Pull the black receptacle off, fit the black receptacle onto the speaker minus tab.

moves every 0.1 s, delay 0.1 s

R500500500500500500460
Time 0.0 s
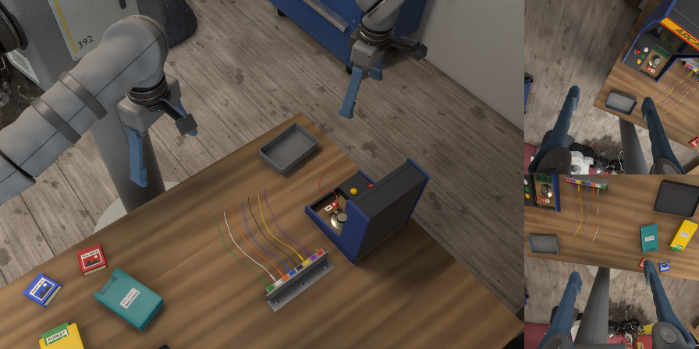C556 R456691384500600500443500418124e394648332 L556713442500600500443500418124e538664522

R501501500500502500460
R503503499499504499460
R506507498498510498460
R509511496497516497460
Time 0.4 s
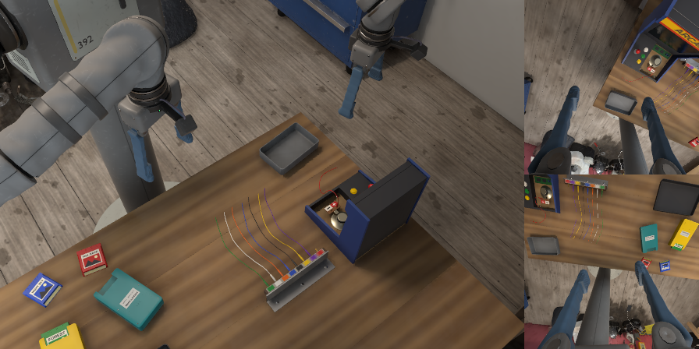C556 R456691384500600500441500419079e394648332 L556713442500600500443500418124e538664522

R512515496497521497460
R514516495496524496460
R514517495496525496471
R514518494496525495500
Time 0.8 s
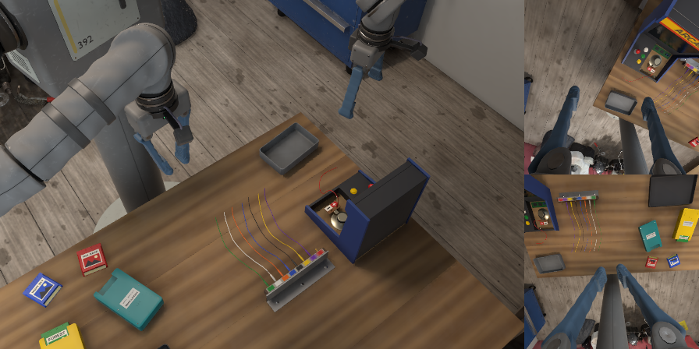C556 R460696383503600496424500435014e396651333 L556713442500600500443500418124e538664522

R514518494497526494500
R515518494497526494500
R515517495497526493500e506511502
R515517495497525493500e506509502
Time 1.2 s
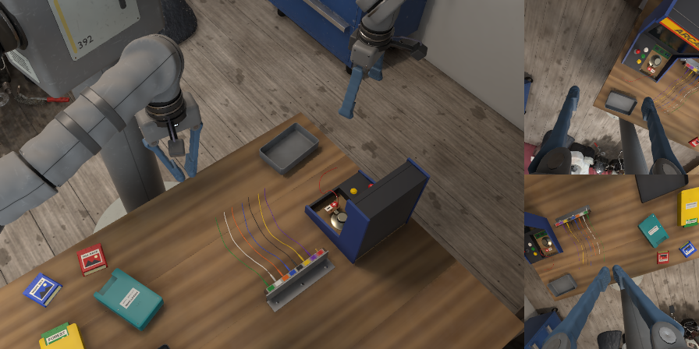C556 R465701381507599490409502459006e398655334 L556713442500600500443500418124e538664522

R514518495498525493500e504505502
R514518494498525493500e505506502
R515517494498525492500e505505502
R515517495498525492500e505502502
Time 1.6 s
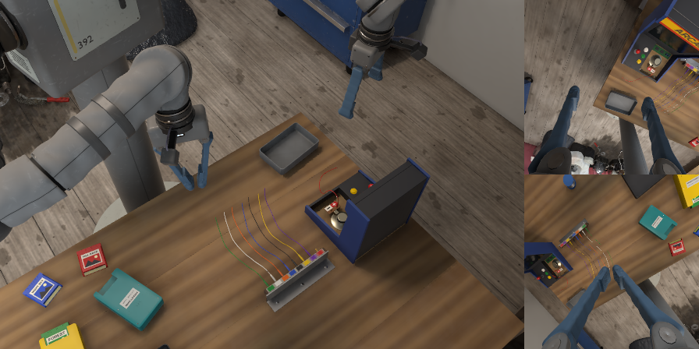C556 R469707379511598485401509485006e400657334 L556713442500600500443500418124e538664522

R515517495499525491500e505499502
R515518495499525491500e505499502
R515517495499525491500e506498502
R515517495499525491500e507496503
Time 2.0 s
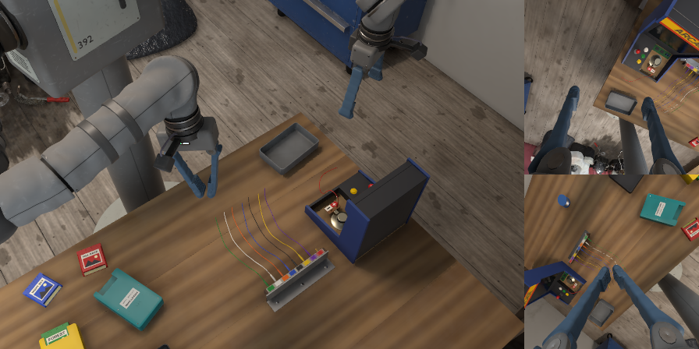C556 R474713378515597480402518513006e402658335 L556713442500600500443500418124e538664522

R515517496500525490500e508494503
R515517497500524490500e508496503
R515517497500524489500e508498504
R516517497501524489500e510497504
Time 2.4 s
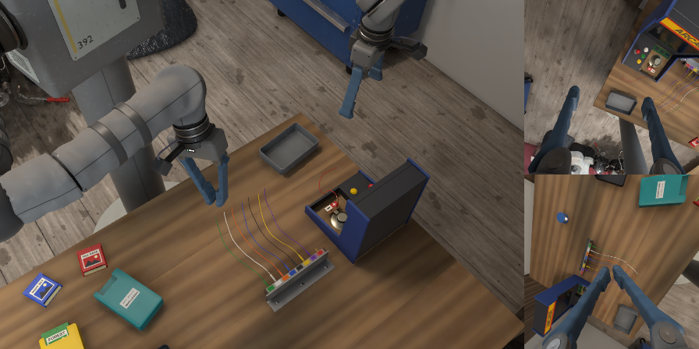C556 R479718376518595475412527538006e405656336 L556713442500600500443500418124e538664522

R516517497501524489500e510495505
R516517497501524489500e512493506
R515517497501524489500e513492506
R515517498501524488500e514492507
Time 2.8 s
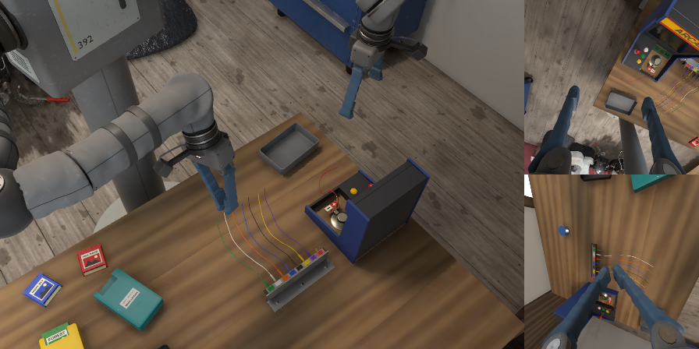C556 R484724375522593470429536560006e408655338 L556713442500600500443500418124e538664522

R516516498502524488500e514492508
R516517499502523487500e515492508
R517516499502523487500e516492509
R516516499502523487500e517492510
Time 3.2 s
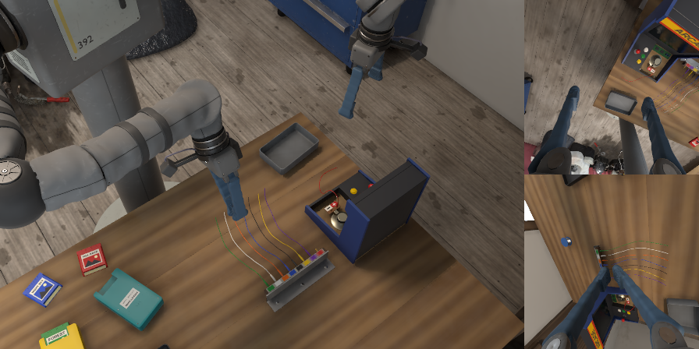C556 R489729375526590465452543577006e413652340 L556713442500600500443500418124e538664522

R516516500503523487500e518493512
R516516500503523486500e518493512
R517516500503522486500e519493513
R517516501503522486500e519497514
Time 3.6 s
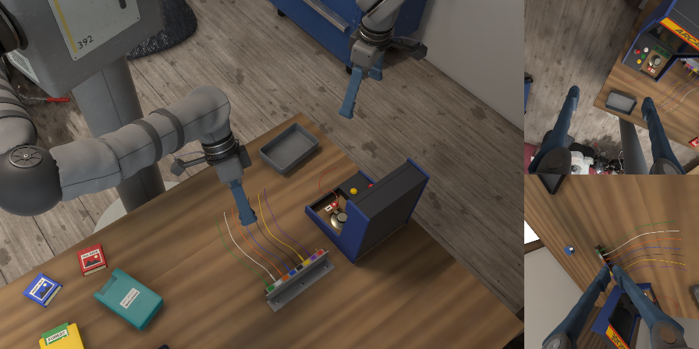C556 R494734374529587461480546587006e419650344 L556713442500600500443500418124e538664522

R517516501503522486500e518501514
R516516501504522485500e517504513
R516516501504521485500e517505513
R516516500504521484500e516506513
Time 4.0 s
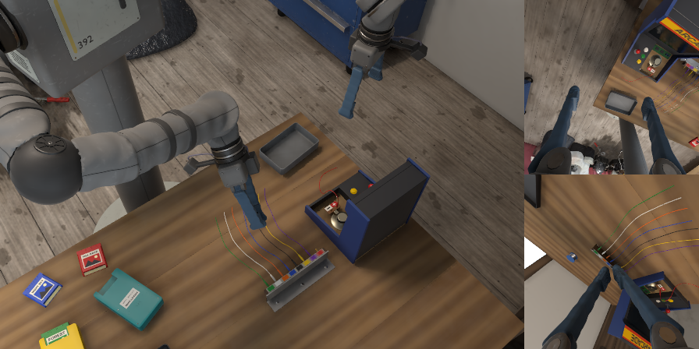C556 R500740375532584456509543590006e425650348 L556713442500600500443500418124e538664522

R516517500504521484500e516507514
R516517500504521484500e516508514
R516517499505521484500e515509515
R516517499505520484500e515509514
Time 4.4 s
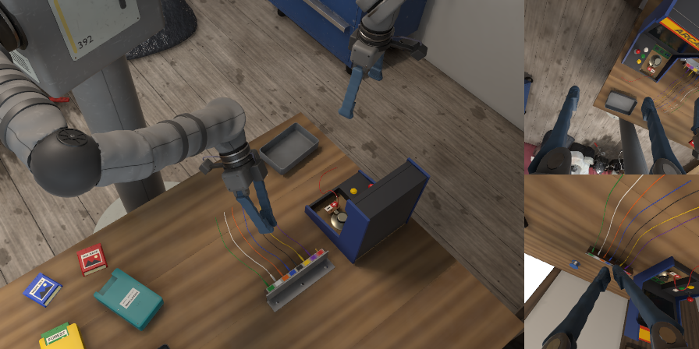C556 R505745375536580452536535586006e430652353 L556713442500600500443500418124e538664522

R515517498505520483500e512514512
R514518497505519483500e511514513
R513518496505519483500e510515511
R512518494505519483500e509513511
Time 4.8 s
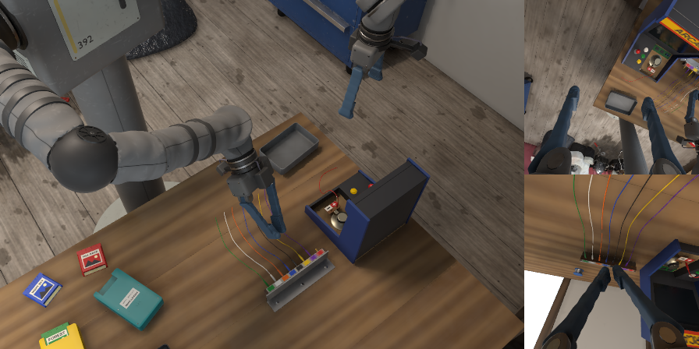C556 R510751374539576448560522577006e434656357 L556713442500600500443500418124e538664522

R510518493506518483500e510510512
R509518491506517483500e510506513
R508517491504513487500e509504511
R506515492503508492500e506506509
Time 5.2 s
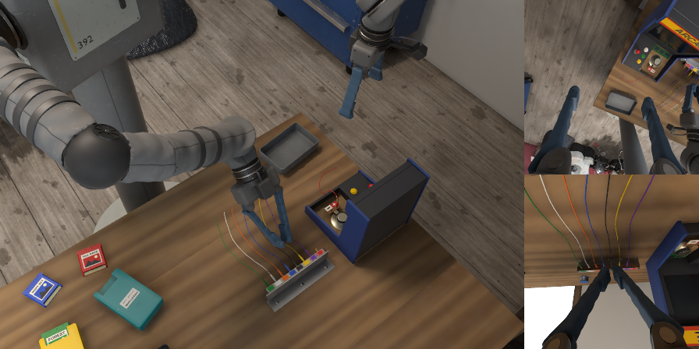C556 R513756372542572444577505564006e438659361 L556713442500600500443500418124e538664522

R504511494
R502507497
hold
hold
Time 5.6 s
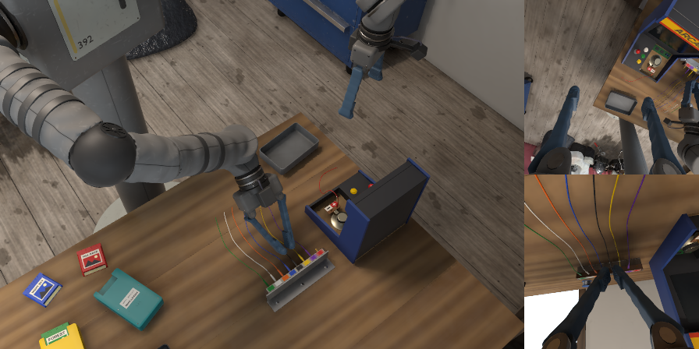C556 R514760370542571444580500560006e439661363 L556713442500600500443500418124e538664522

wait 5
R501503499
R501507498
R502513497e503508505
R503516496e503510506
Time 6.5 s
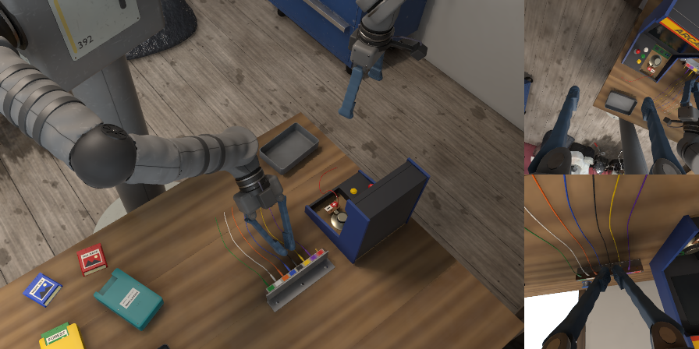C556 R514761369542571444580500560006e439661363 L556713442500600500443500418124e538664522

R504516495
R504513494500501500500
R504508494
R504504495
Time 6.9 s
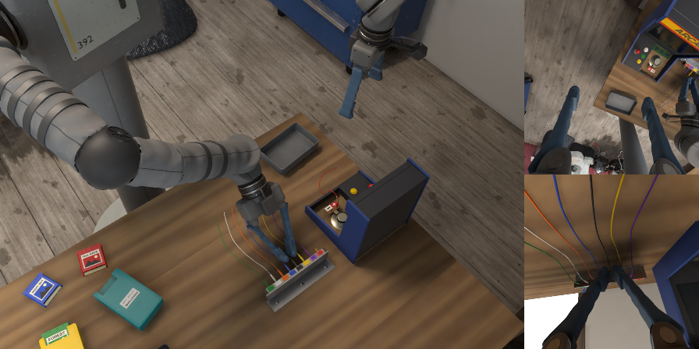C556 R516766368542571443580500560006e440665364 L556713442500600500443500418124e538664522

R503501495
R503501496
R503500496
hold
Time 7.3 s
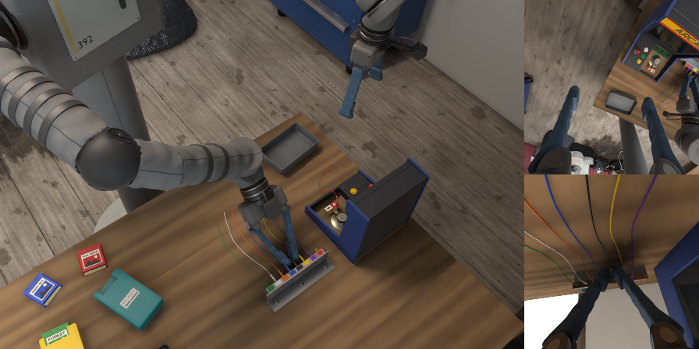C556 R517767366542571443580500559006e440666364 L556713442500600500443500418124e538664522

hold
R501500498
R501500499500500500494
hold
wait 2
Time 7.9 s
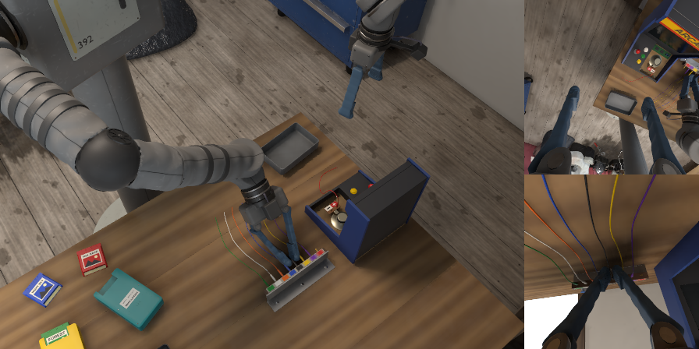C556 R517767366542571443580500559005e439666364 L556713442500600500443500418124e538664522

hold
hold
hold
hold
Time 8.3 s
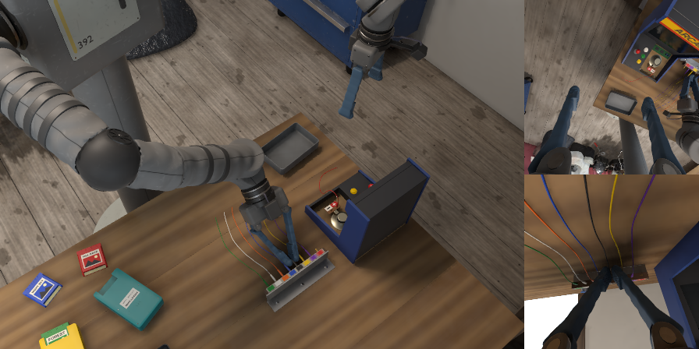C556 R517767366542571443580500559002e439666364 L556713442500600500443500418124e538664522

hold
R499500501
R498500502
R498501503
hold
R497501504
R497501505
R496501505
R496501506
R496501506
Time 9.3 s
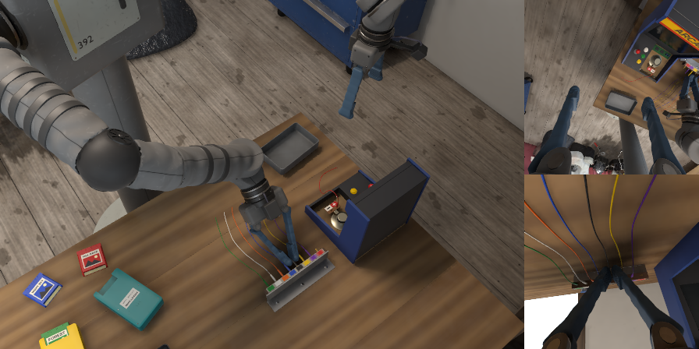C556 R517767366542571443580500559002e439666364 L556713442500600500443500418124e538664522

R496500506
R496500506
R495500507
R496500504
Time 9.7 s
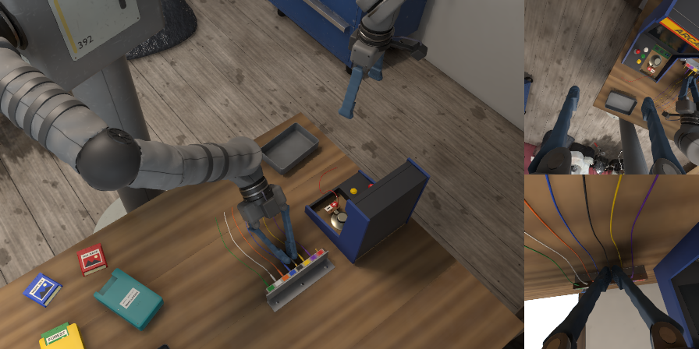C556 R516767367542571443580500559002e440666365 L556713442500600500443500418124e538664522

R497500503
hold
hold
hold
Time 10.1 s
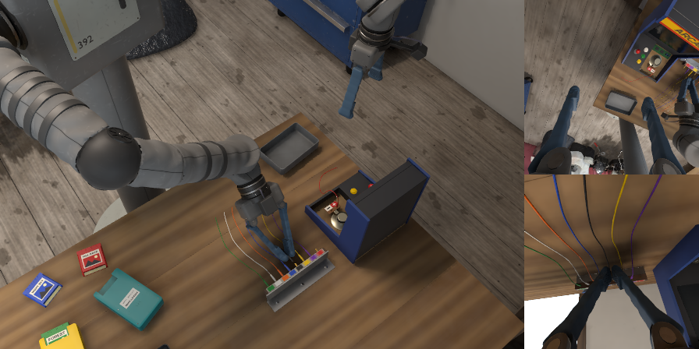C556 R515767368542571443580500559002e440666365 L556713442500600500443500418124e538664522

R499496502
R498492503499499500500
R498488503497495503500e503484501
R497486503495491507500
R498485503492487511500
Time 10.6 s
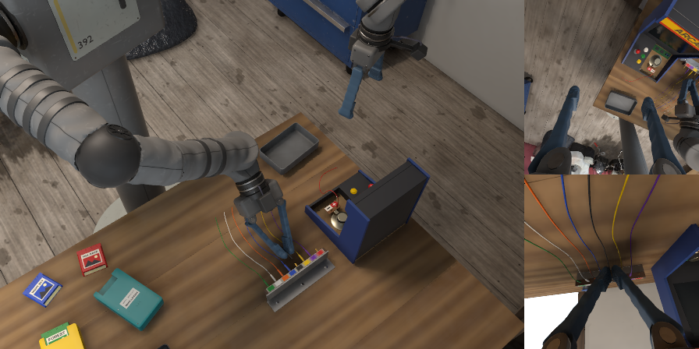C556 R514764369543570443579502562002e440664364 L556713442500600500443500418124e538664522

R497485504490484514500
R497485504489482515500
R498485504489481515500
R498486505489481515500
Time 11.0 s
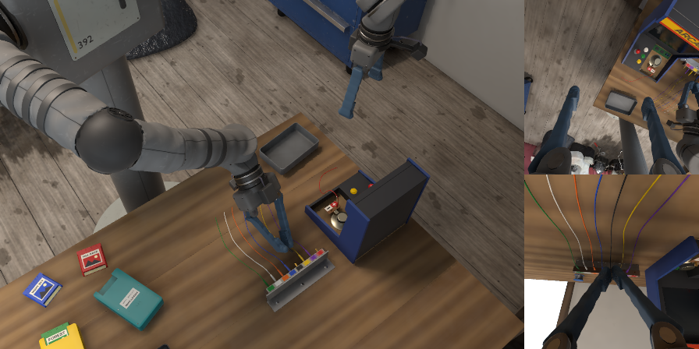C556 R514759370542571443565520573002e442656366 L556713442500600500443500418124e538664522

R500486505489482515500
R501487506489482516500
R504488507489482516500
R506489509489481516500
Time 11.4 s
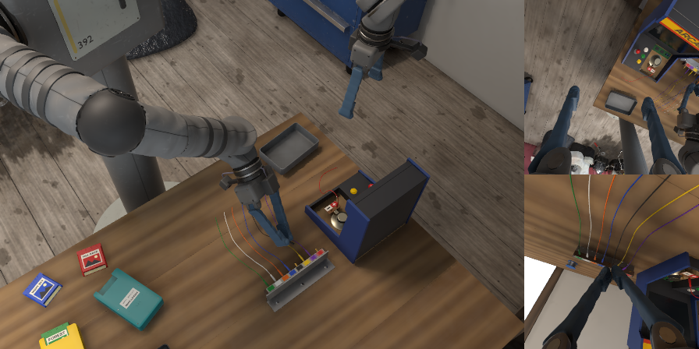C556 R514755372542571443544538581002e444649369 L556713442500600500443500418124e538664522

R507490509489481515500
R508492510489481515500
R510493510489481515500e507494513
R511495510489481515500e507497513
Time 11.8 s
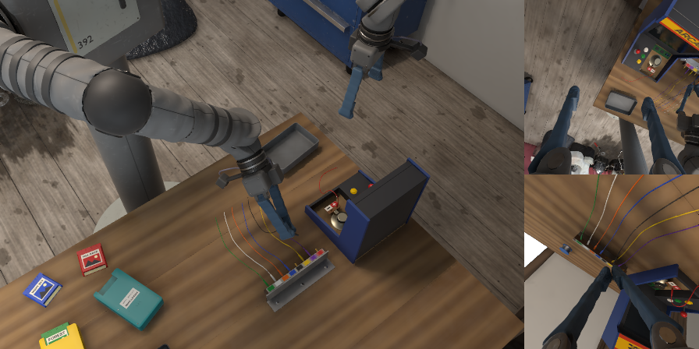C556 R516752375542571444519554582002e447643374 L556713442500600500443500418124e538664522

R511496509489481515500e505501509
R511497509489481514500e505503508
R512498509489481514500e503507505
R512499510489481515500e503508505
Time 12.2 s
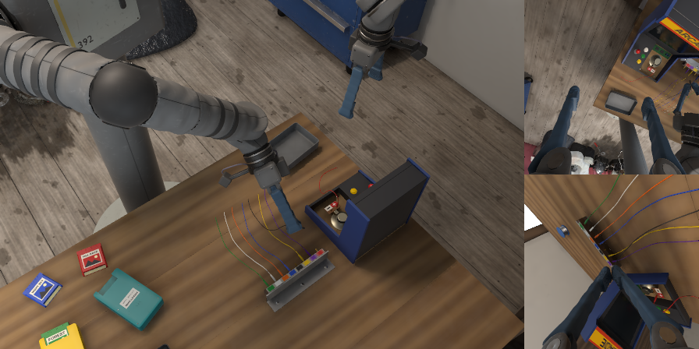C556 R519751378542571443492565576002e449643378 L556713442500600500443500418124e538664522

R512499510488481515500e503510505
R512499510488481515500e504509505
R512499509489481514500e504506508
R512499509489481514500e504507507
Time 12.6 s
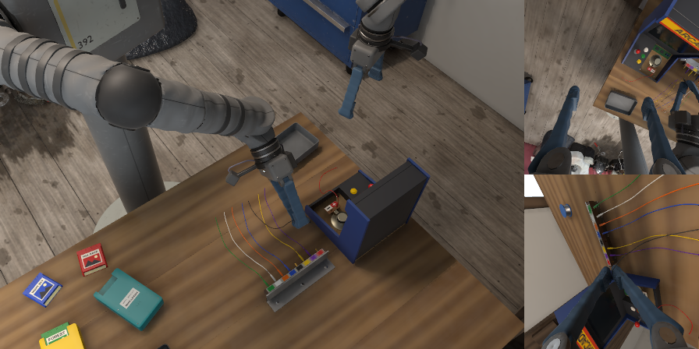C556 R523750381542571443466570563002e450646379 L556713442500600500443500418124e538664522

R512499509489481515500e504507507
R512499510489481515500e503510505
R512499510489481515500e504508507
R512499509489481515500e504507509
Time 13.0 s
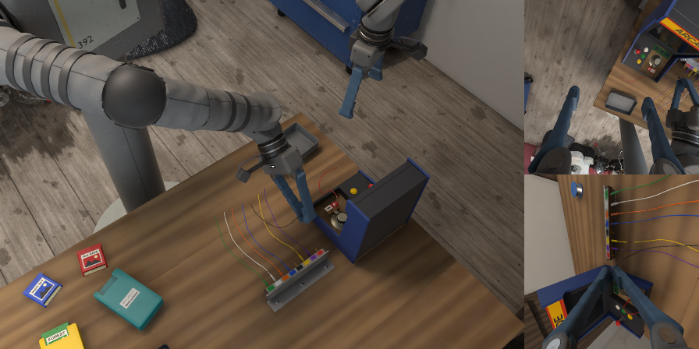C556 R527750384542571443443569545002e451648382 L556713442500600500443500418124e538664522

R512499509488481515500e504508508
R512500509488481515500e504507510
R512500510489481515500e504508509
R512499510489481515500e504508509
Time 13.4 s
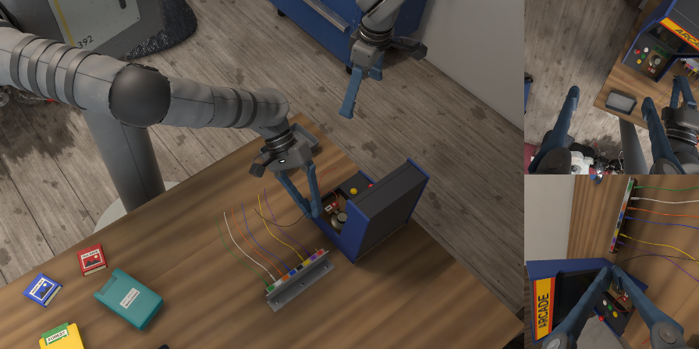C556 R531750387542571443425563522002e452650384 L556713442500600500443500418124e538664522

R512499509489481515500e503510507
R512499509489481515500e503511507
R512500509489481515500e504509509
R512500510489481514500e503510509
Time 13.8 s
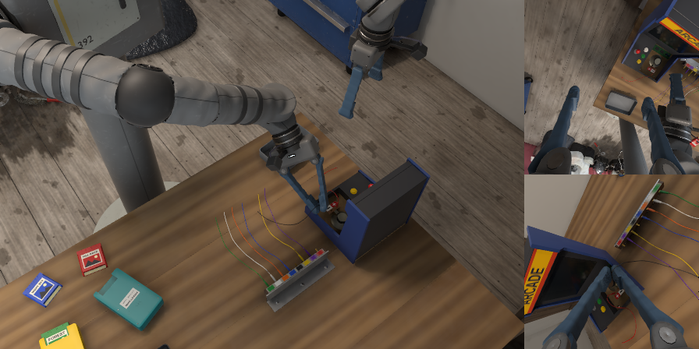C556 R535750390542571443413550498002e453653387 L556713442500600500443500418124e538664522

R512500509489481514500e504509511
R512501509488481514500e504510511
R512502509488481515500e503512511
R512504509488481515500e503512512
